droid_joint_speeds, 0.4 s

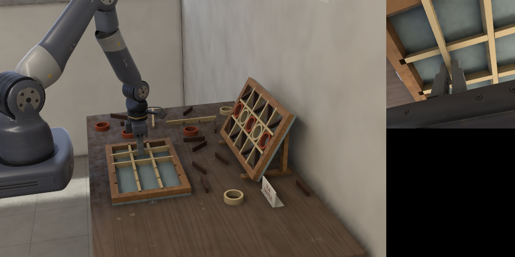R joints -33 56 100 1 24 32, 393 219 29, 0 1 -100, 0 -100 -1, 7. Torso joints 587. Base. Camera 258 -1248 755, 20 89 -41, 97 -22 -2

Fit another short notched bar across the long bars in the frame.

[0.00, 0.04, -0.02, 0.00, -0.02, 0.03, 1.00, 0.000, 0.000, 0.000, 0.000]
